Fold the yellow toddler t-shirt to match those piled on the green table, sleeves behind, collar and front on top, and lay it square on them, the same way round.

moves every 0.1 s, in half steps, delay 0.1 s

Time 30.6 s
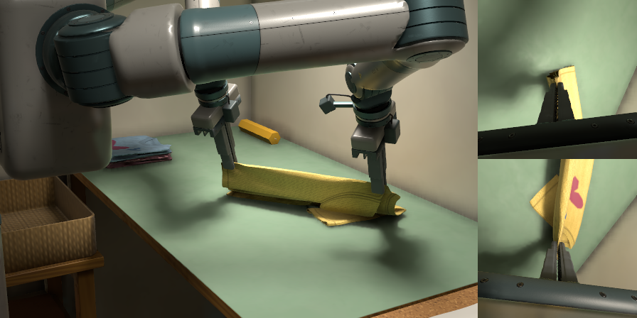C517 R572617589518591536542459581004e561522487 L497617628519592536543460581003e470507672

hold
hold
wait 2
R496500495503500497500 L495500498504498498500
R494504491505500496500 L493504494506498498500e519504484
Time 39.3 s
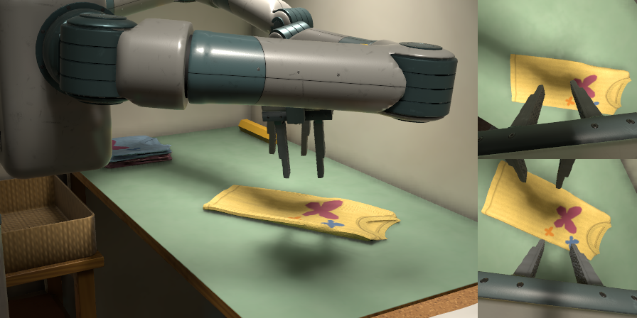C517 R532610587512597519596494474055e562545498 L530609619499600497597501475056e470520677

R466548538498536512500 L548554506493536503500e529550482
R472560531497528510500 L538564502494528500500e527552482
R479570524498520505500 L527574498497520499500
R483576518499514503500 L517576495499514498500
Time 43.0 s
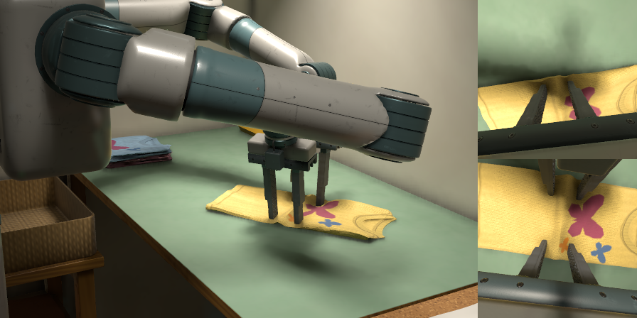C517 R526635595508599515588500453045e558563509 L539635620497600494589500454045e477539671

hold
hold
hold
R497506499500500500495 L496504500500500500496
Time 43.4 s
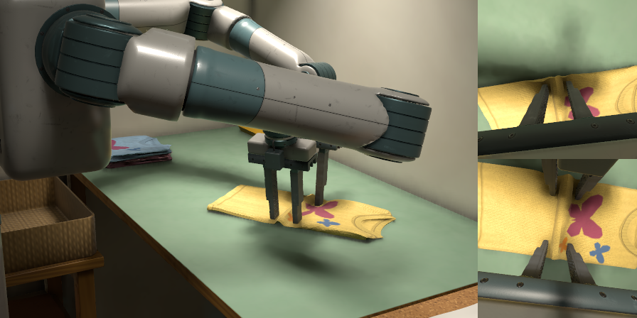C517 R526635595508599515588500453039e558563509 L539635620497600494589500453039e477539672

hold
R499504498 L496506502
hold
R499504498500500500494 L497506499501500502494
hold
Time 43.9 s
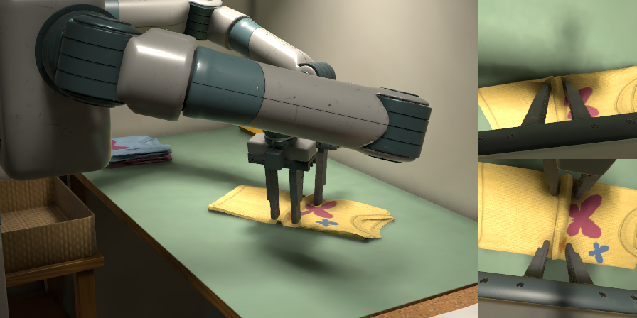C517 R526635594508599515588500453029e558563509 L539635620497600494588500453030e477539672

L497506499
R497506499
R497506499500500500495 L496506500500500500495
hold
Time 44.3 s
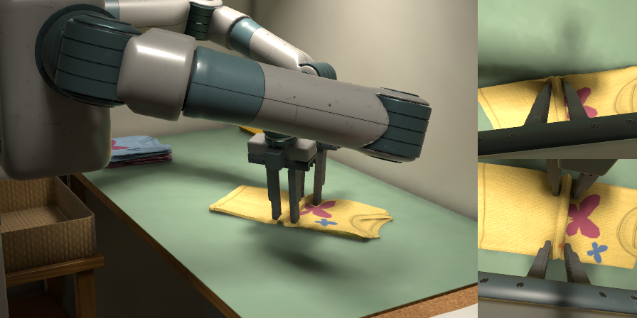C517 R526635595508599515588500453025e558563509 L539635620497600494588500453025e477539671

L496504500
R499504498
R499504498500500500495 L496506500500498500494
hold
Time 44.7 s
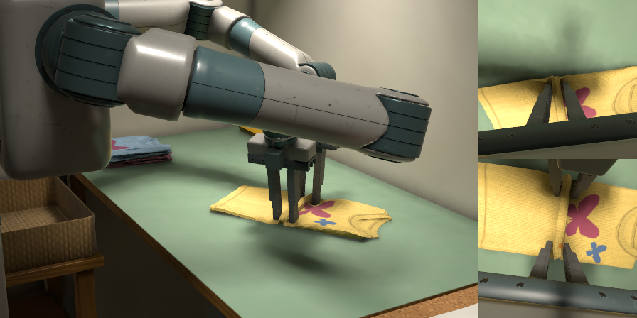C517 R526635595508599515588500453025e558563509 L539635620497600494588500453025e477539672

hold
hold
R497506499500500500492 L497506499501500502493
hold
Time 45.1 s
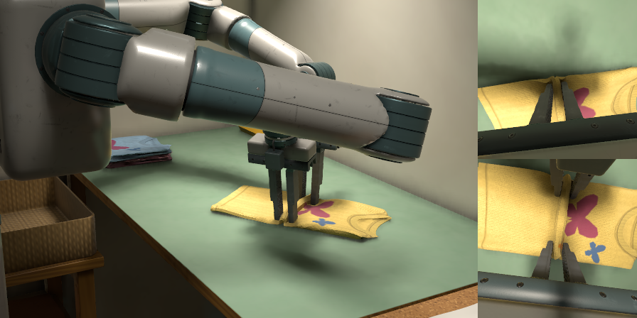C517 R526635594508598515588500453013e558563508 L539635620498600494589499454014e477539672

hold
R497504499
R497504499500500500494 L496506500500500500494
hold
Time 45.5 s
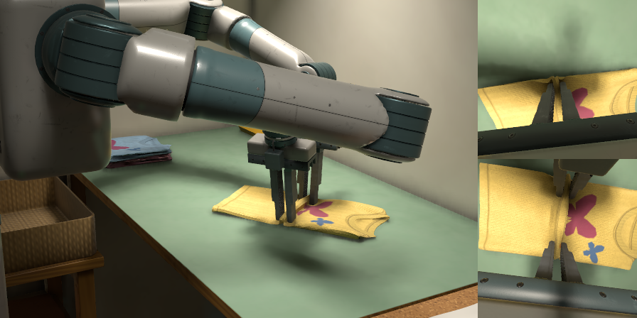C517 R526635594508598515588500453008e558563509 L539635620497600494589500454008e477539671

R497506499
L497504499
hold
R497504499 L497506499
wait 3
R497506499
hold
hold
R497504499
hold
hold
R497506499
hold
L497504499
R497504499
L497506499
hold
hold
R497506499
hold
hold
R497504499
hold
hold
R497506499 L497504499
hold
L497506499
R497504499
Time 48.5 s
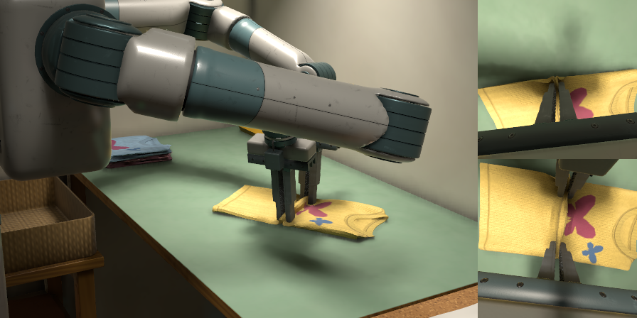C517 R526635595509598515589499453008e558563509 L539635620497600494589500454008e477539672

hold
hold
hold
hold
R497506499
L497504499
hold
R497504499 L497506499
hold
hold
hold
R497506499
hold
hold
R497504499
hold
L497504499
R497506499
L497506499
hold
R497504499
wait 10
R497506499500500500497 L497504499500500500497
hold
R497506499500500500497
hold
L497504499500500500497
hold
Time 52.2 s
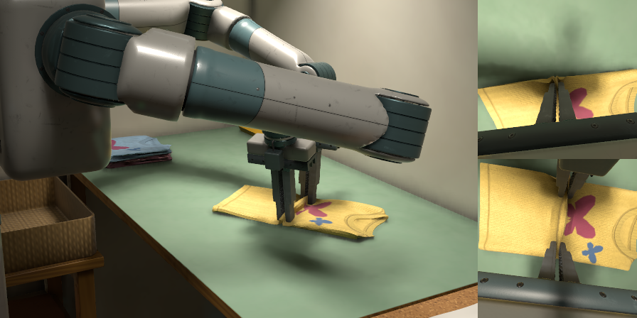C517 R526635595509598515589499454007e557563509 L539635620497600494589500454006e477539672

hold
R499498498 L497498499
R499490498 L497490499
R499480498 L497478499
R497468499 L497466499
R497458499 L497458499
R497456497 L497454499498500501500
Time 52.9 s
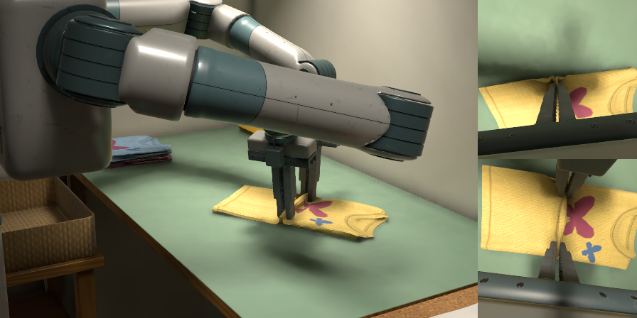C517 R526633595508598515589500454007e558562508 L539633620497600494589500454006e477538672

R497456497 L497454499
R497456499 L497456499
R499456498499500503500 L497456499
R499456498 L497456499e501472497
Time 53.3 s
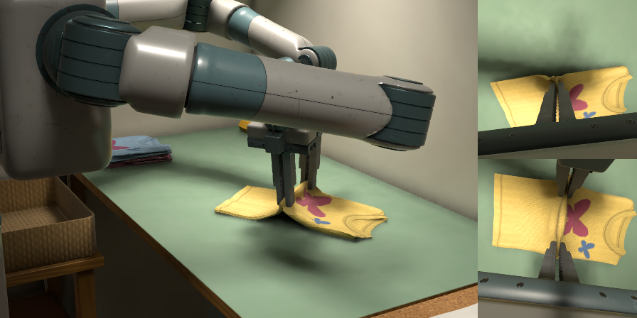C517 R526626594509598515589500453007e559558509 L539626620497600494589500454006e476534673

R499456498 L497456499
R497456499 L497456499
R497456499 L498454501
R497458499 L498456501
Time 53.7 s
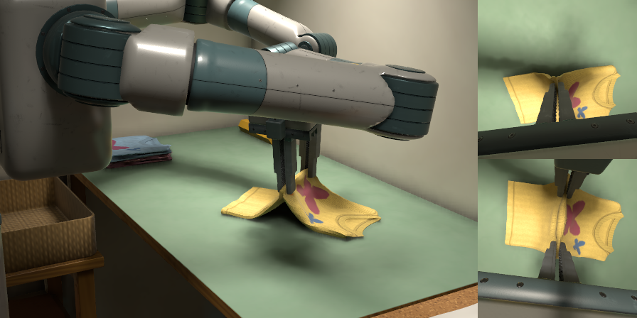C517 R526619594507599515589500453007e559554509 L539619620497600494589500454006e475529673

R497464499 L499462498
R497472499 L499470498
R499482498
L497490499500502500500
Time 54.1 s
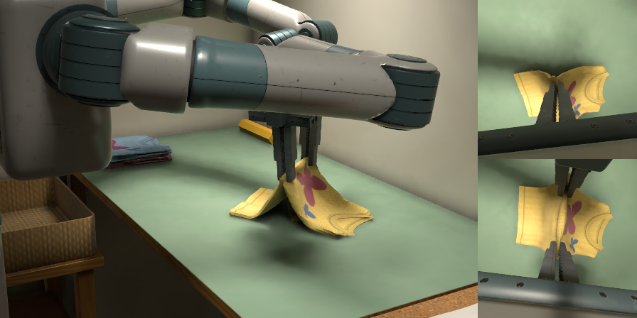C517 R526612594508599515589500453007e560550509 L539612620497600494589500454006e474526673

hold
hold
R497498499
hold
hold
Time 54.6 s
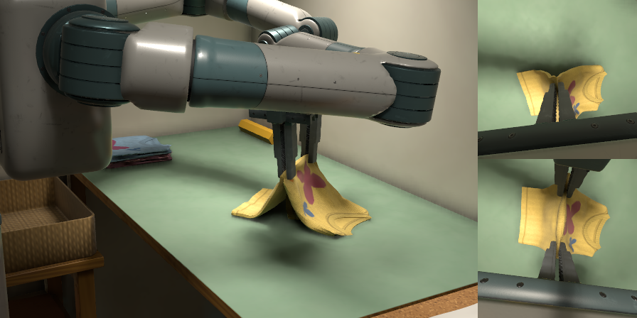C517 R526612594507599515589500453007e560550509 L539612620497600493588500453006e474526674

R497490499 L499490498
R497480499 L499480498
R497464499 L499466498
R499454498e503468501 L497454499
R499446498e503464501 L497448499
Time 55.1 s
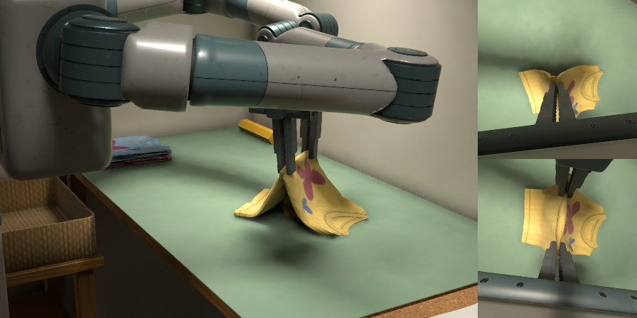C517 R526609594507599515589500454007e560548509 L539609620497600493588500453006e474524674

R499444498e503462501 L497444499
R497446499 L499444498
R497444499 L500444500
R497444499 L500442500e498468494
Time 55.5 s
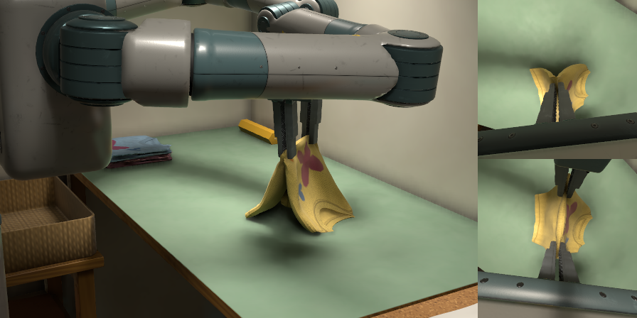C517 R526599594507599515589500454007e560541510 L539599620497600493588500453006e473519673

R497444499 L497444499
R497444499 L497444499
R497444499 L497444499
R497444499 L499444498
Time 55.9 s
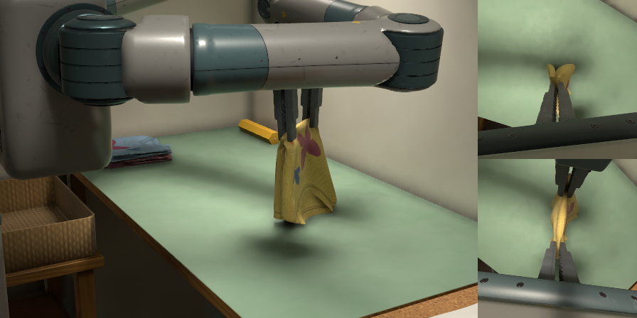C517 R526591594507599515589500453007e560536510 L539591620497600494588500453006e472515673

R499444498 L499444498
R499442498 L499444498
R497444499 L497444499e500470489
R497444499501500497500 L497444499
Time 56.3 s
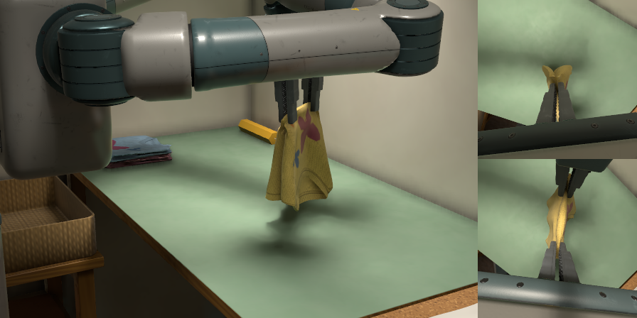C517 R526582594507599515589500454007e560531511 L539582620497600493588500453006e472510672

R497446499 L499446498
R497452499 L499452498500498500500
R497462499 L500462500
R497476499 L498476501
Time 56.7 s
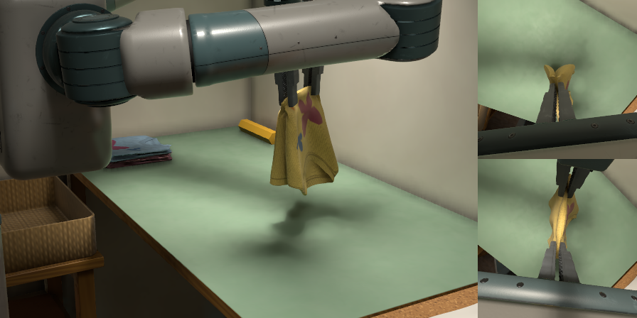C517 R526573594508598516589500454007e560524511 L539574620497600493589500454006e471505671

hold
L497494499
hold
hold
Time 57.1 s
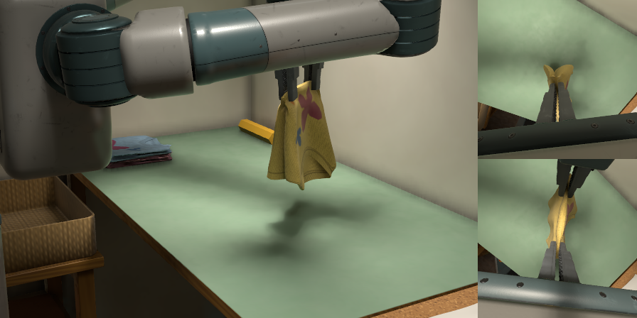C517 R526572594508598516589500454007e559523511 L539572620497600493589500454006e470504671

hold
hold
hold
hold
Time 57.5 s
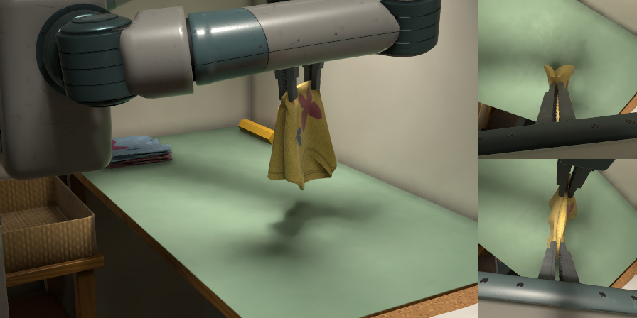C517 R526572594508598515589500454007e559523511 L539572620497600493589500454006e470504671

hold
hold
hold
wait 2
B500500506
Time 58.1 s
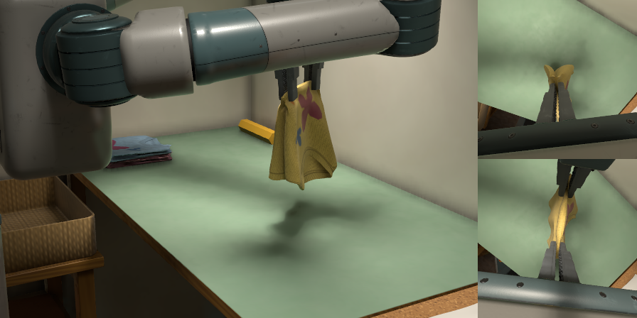C517 R526572594508598515589500454007e559523511 L539572620497600493589500454006e470504671

B500500517
B500500529
B500500540
B500500550
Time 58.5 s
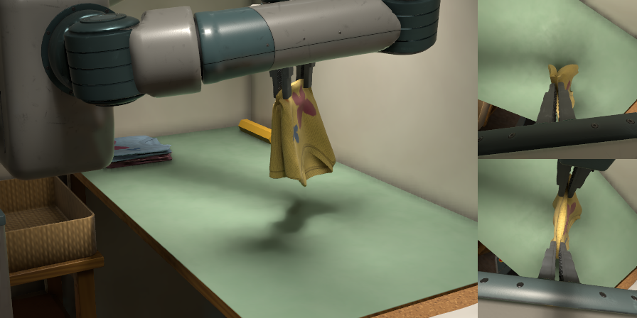C517 R521572603507598516592500461007e561523523 L533572629497600493592500461006e460504675

B500500559
B500500566
B500500572
B500500577
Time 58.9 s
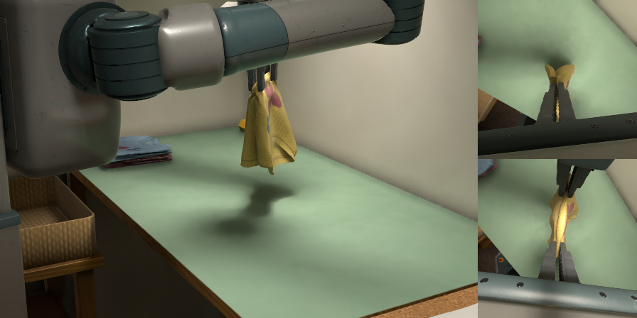C517 R509572620504598517597500476007e561523544 L516572648498600493597500477006e440504681

B500500579
B500500579
B500500577
B500500573
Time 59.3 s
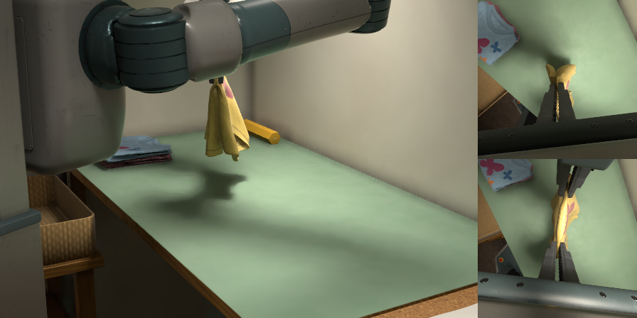C517 R486572641500598518600500500007e556523578 L486572669500600492600500500006e406504683

B500500567
B500500560
B500500552
B500500542
